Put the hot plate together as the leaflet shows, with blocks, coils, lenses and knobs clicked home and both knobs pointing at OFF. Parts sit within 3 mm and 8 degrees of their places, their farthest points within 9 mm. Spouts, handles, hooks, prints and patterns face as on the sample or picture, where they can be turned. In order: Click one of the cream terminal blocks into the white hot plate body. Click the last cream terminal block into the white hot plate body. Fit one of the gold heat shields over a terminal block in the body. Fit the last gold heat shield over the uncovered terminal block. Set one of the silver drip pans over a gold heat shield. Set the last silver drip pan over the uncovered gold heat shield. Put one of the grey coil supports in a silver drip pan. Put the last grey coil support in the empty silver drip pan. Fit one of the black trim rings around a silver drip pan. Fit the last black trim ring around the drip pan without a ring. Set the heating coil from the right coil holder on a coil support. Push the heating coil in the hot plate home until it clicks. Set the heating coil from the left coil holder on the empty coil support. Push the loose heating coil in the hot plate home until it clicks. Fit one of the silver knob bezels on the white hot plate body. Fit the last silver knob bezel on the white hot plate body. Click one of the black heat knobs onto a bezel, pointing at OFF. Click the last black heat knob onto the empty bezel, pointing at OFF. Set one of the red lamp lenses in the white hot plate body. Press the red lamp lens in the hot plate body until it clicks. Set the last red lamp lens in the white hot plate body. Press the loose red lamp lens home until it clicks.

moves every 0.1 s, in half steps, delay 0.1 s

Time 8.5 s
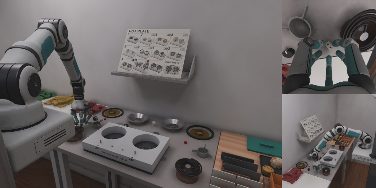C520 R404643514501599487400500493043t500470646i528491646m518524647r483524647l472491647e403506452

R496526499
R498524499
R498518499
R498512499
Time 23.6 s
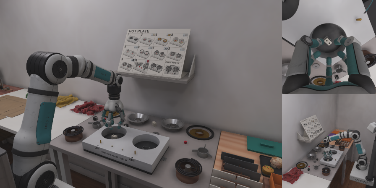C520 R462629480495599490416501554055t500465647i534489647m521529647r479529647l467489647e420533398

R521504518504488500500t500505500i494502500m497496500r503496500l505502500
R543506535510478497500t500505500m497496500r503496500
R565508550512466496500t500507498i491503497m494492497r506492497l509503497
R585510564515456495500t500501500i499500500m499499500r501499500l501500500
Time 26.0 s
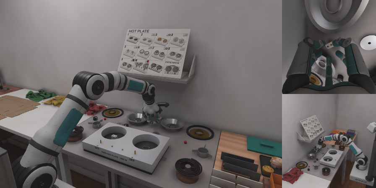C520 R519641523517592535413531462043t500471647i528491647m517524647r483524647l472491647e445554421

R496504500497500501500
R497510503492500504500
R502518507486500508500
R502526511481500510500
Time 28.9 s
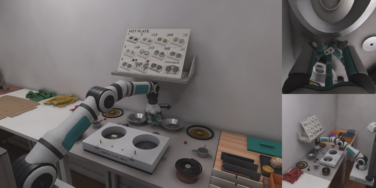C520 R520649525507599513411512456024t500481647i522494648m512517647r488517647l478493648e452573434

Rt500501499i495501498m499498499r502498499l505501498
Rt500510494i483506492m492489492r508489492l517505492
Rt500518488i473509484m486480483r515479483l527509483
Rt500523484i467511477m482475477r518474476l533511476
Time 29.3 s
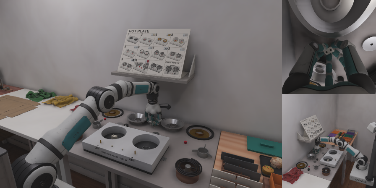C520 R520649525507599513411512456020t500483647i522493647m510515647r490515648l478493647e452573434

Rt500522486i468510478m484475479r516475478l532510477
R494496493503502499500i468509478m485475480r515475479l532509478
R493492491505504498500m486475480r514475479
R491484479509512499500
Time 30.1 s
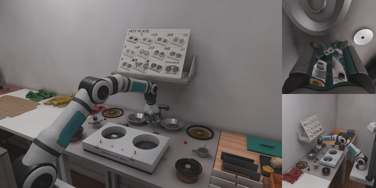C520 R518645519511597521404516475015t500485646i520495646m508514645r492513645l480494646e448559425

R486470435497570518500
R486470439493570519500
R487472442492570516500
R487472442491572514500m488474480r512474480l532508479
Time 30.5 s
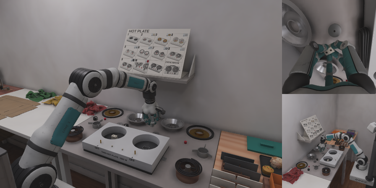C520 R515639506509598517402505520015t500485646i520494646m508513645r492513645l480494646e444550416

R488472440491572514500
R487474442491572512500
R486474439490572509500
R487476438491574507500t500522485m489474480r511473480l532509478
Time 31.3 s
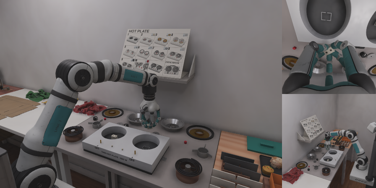C520 R511627477502600498481502598015t500485646i520494646m508513645r492513645l480494646e438540404

R483498436492566499500t500522486i467509477m490474481r510473480
R486508446492556499500
R487524459494544498500
R491532473496530499500
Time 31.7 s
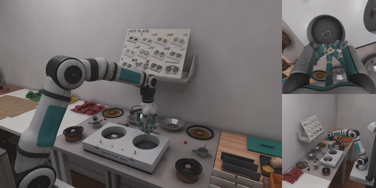C520 R508627463500600492531508595015t500484646i520494646m508513645r492513645l480494646e434536397

R494530487496514499500
R496524494498504499500
Rt500522485m491474481r509473481
hold
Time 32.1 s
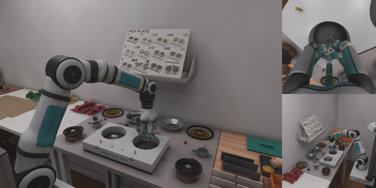C520 R507632459499599490544509589015t500484646i520494646m508513645r492513645l480494646e434536397

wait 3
Ri467508477m492474482r508473481
hold
hold
R496510499499502502500
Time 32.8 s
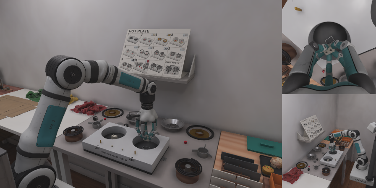C520 R507633459499599490544509589015t500484646i520494646m508513645r491513646l480494646e434536397

R494522498500502506500
R495538496501502513500
R494546493501502515500
R496540494500500511500
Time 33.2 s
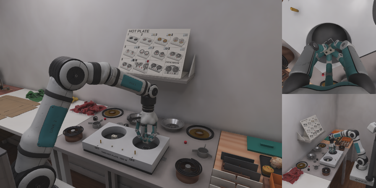C520 R506638459494599490545512589015t500484646i520494646m508513645r491513646l480494646e437538398

R494526498500500506500m493474482r507473482
R494516498
R498510499
R502506501504500495500
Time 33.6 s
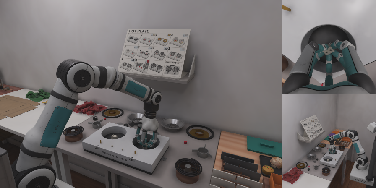C520 R506644458488599490544515588015t500484646i520494646m509513645r491513646l480494646e440540401

R504506501506500489500
R499506497507500486500
R492502497511500481500
R492502499509500482500t500523484m493475483
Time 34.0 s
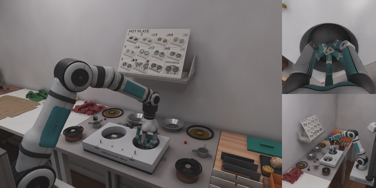C520 R507645458494600493545509589015t500484646i520493646m509512645r491512645l480493646e438538399

R492502499506500489500
R494502500
R494502500501500498500
hold
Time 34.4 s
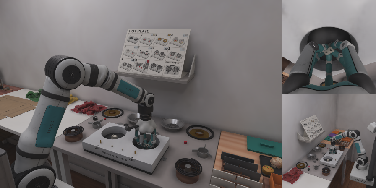C520 R506645458502600498545501589015t500484646i520494646m509512645r491512646l480494646e434536396

Rm494475484r506474483l532509479
hold
R496510500
R496518500
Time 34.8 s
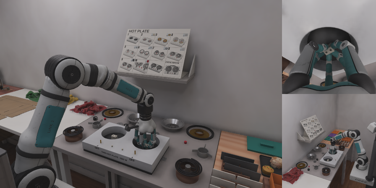C520 R506645458503600498546500589015t500484646i520494646m509512645r491512646l480493646e434536396

R496524499
R496530499
R496532499t500521487i468510478m483476479r517476479l531510479
R496528499
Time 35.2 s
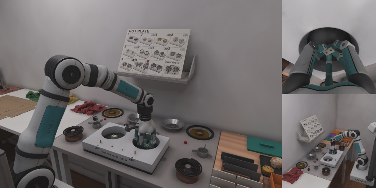C520 R506646458503600498545500589015t500484645i520494646m509513645r491512645l481494646e435536396

R496514500
R496500500
R496498500
hold
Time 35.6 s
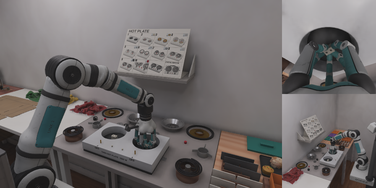C520 R506646458502600497546501589015t500485645i520494646m508513645r493513645l481494646e435536396

hold
Rt500511494i482505491m492487491r508487491l517505491
R496502500t500499500i499500500m500499500r500499500l501500500
Ri501500500m500501500r500501500l499500500
hold
Rt500500499i500500499m500500499r500500499
Rt500499499i500500499r500500499l500500499
Rt500495499i504499499m503504499r497504499l496499499
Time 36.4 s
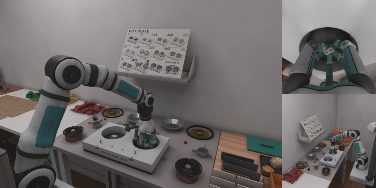C520 R506646458503600498545500589020t500482645i522494647m509515646r491515646l478494646e434536396

R496498499t500489501i508497500m507508500r492509500l492497500
R496486499t500486501i511496500m509510501r491510501l487495500
R496468499t500487501i511496500m510511501r491511501l488495500
R496444499t500489501i511496501m509510501r492510501l489496501
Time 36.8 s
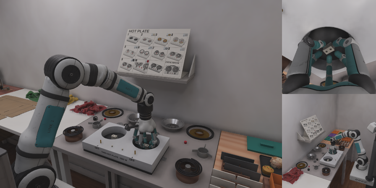C520 R506644458502600498545500589042t500470646i530491646m516523646r484523646l469490646e434535395

R496430499t500489501i510496501m508510501r492510501l490497501
R496440499t500489500i511496500m507510500r492509500l490497500
R497462501t500492500m505507500r494507500l493498500
R497482501i504499500
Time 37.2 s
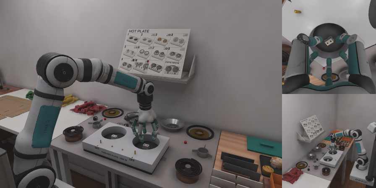C520 R506631458503600498545500589071t500456646i543486647m525535647r475535647l457486646e430533392

Rl499500500
Rm501501500
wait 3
R494502498l501500500
hold
hold
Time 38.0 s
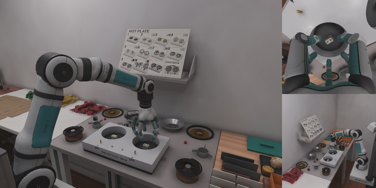C520 R506629458502600498545500589077t500454647i545486647m527538647r473538647l455486646e430533391

hold
B501497500
B504489500
B509478500
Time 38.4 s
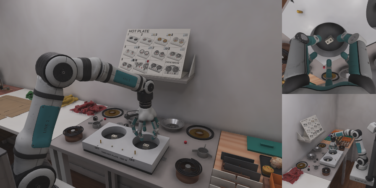C520 R506629458503600498545500589077t500454647i545486647m527538647r473538647l456486646e430533391

B514466500
B517457500
B519450499
B522445500
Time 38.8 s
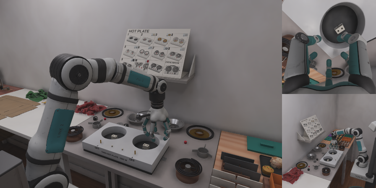C520 R523628454503600499546499589077t500454647i545486647m527538647r473538647l456486646e446534392

B524443500
B524443501
B522445501
B519450500
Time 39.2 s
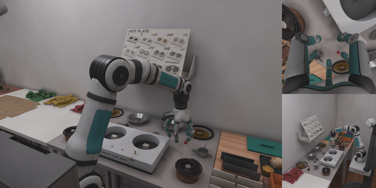C520 R551629454503600498545500589077t500454647i545486647m527538647r473538647l456486646e474535392

B516458500
B513467500
B509478500
B505491501
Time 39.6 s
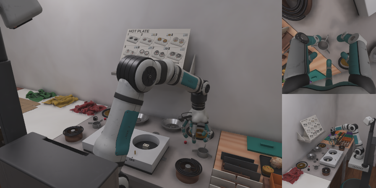C520 R569630454503600498545501589077t500454647i545486647m527538647r473538647l456486646e495535389

hold
hold
hold
hold
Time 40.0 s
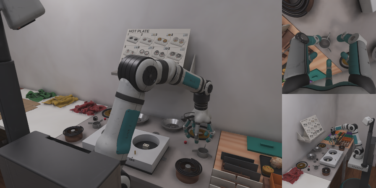C520 R571629452503600498545500589077t500454647i545486647m527538647r473538647l456486646e498534388

hold
hold
R501504513500496500500i499500500m500499500r501499500
R507508528500492500500t500504500i496501500m498497500r502497500l504501500
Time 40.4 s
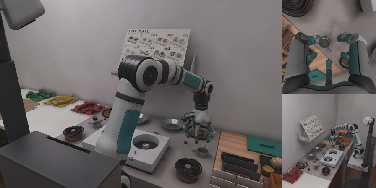C520 R571629453503600499545500589077t500454647i545486647m527538647r473538647l456486646e498535388

R515516551502484501500t500506499i490503498m494492498r506492498l509503498
R524522573502478501500t500501500i499500500m499499500r501499500l501500500
R532530593502470501500t500501500i497501500m499498500r501498500l502500500
R535534607504466500500t500499501i502499501m501502501r499502501l498499501
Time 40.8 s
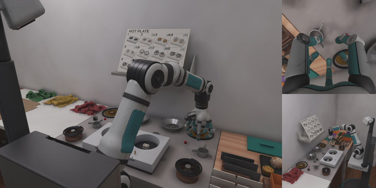C520 R575633465502600500532500595068t500457646i540487646m524533646r476533646l460487646e504539395

R535538613505464498500
R536538611506464496500
R530534597508468496500
R525530577508474496500
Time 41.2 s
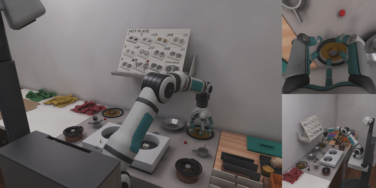C520 R583641489502600503505496600070t500457647i541487647m525534647r475534647l459487646e515553412

R517522553506482496500
R509514533503490497500
R503504514
R499500504503500499500
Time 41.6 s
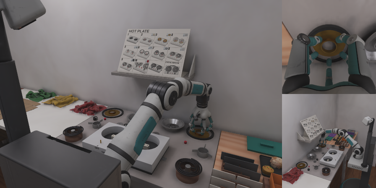C520 R587645500503600507493494600070t500457647i541487647m525535647r475535647l459487646e519564419

hold
hold
R500500500
hold
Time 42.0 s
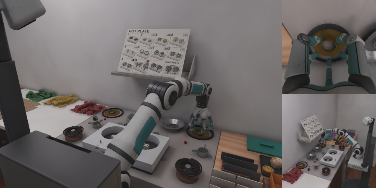C520 R587645500504600508494493600070t500457647i541487647m525535647r475535647l459487646e519563419

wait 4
R499498502
hold
R500500500
hold
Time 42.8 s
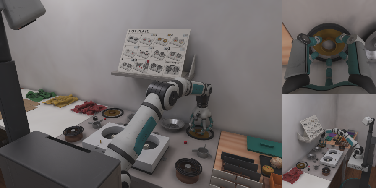C520 R587645500504600508494493600070t500457647i541487647m525535647r475535647l459487646e519564419

hold
R499510502493500502500
R499522504487500506500
R499528504489500507500
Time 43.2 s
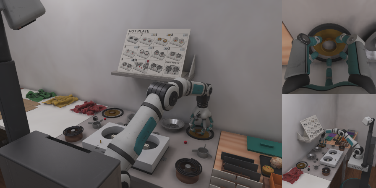C520 R588646500503600506494494600070t500457647i541487647m525535647r475535647l459487646e520565420

R499522502494500504500
R498512499
R498504499498500499500
hold
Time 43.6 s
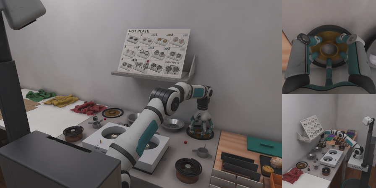C520 R588651500500600500494500600070t500457647i541487647m525535647r475535647l459487646e522571423

hold
Rt500504500i496501500m498497500r502497500l503501500
Rt500506500i495502500m497496500r503496500l504502500
Rt500506500i494502500m497496500r503496500l504502500
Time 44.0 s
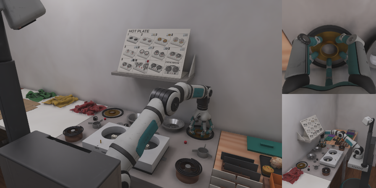C520 R588651500500600500494500600066t500459647i539487647m524533647r476533647l460487646e522571424

Rt500506500i494502500m497496500r503496500l504502500
Rt500506500i494502500m497496500r503496500l504501500
Rt500506500i494502500m497496500r503496500l504501500
Rt500506500i494502500m497496500r503496500l504501500
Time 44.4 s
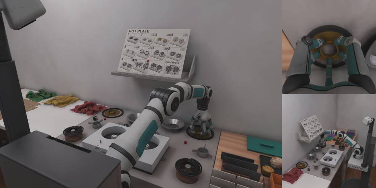C520 R588651500500600500494500600053t500467647i532489647m521529647r480529647l465489646e522571424

Rt500501500i499500500m500499500r500499500l504501501
Rt500500499l505501500
Rt500505498i493502498m497495498r503495498l504501499
Rt500510497i488504495m493491496r506491496l507502496
Rt500511496i486505494m492489495r508489495l509503495
R500498506l510503496
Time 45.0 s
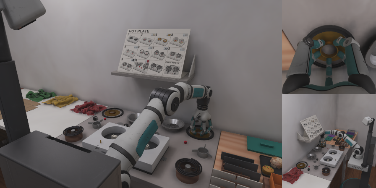C520 R588651500500600500494500600050t500469647i530490647m519528647r480527647l468490646e522571424

R505498515i488504495
R507494515t500509497r508490496
R504484508502500501500
R493468495504500500500
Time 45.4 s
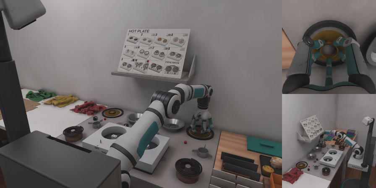C520 R589650502500600499494501600049t500470647i530491647m519528647r480527647l468490646e523575425

R483452483506504500500
R465448468508508501500
R446454450509510503500
R427460439509514505500
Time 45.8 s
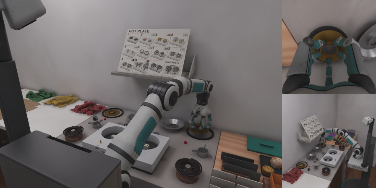C520 R584640497499600505498495600049t500469647i530491647m519528647r480527647l468490646e520564420

R414470432506518507500
R404476430504518508500
R400480435500518506500
R396480442496518505500
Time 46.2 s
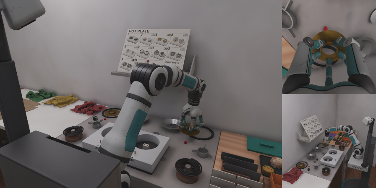C520 R565634482496599511511490599049t500469647i530491647m519528647r480527647l468490646e506543404

R391480449493520502500
R389480455491520501500
R387480458489518500500
R389484461490518498500
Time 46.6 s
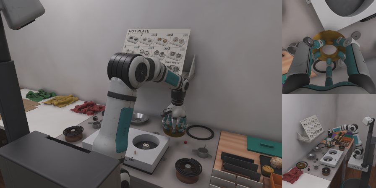C520 R541629471497600507526494596049t500469647i530491647m519528647r480527647l468490646e490533389

R386488462492518499500m494488495l510504496
R392494464492516499500
R401502468492516499500
R420516475494512500500
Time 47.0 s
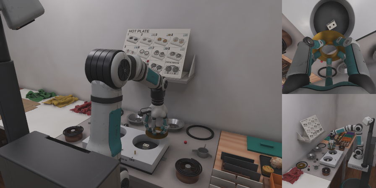C520 R519627462499600503537498593049t500469647i530490647m519527647r481527647l468490646e478528376

R446530484496508500500
R469536493497506501500
R485532499
R496522500500500500500
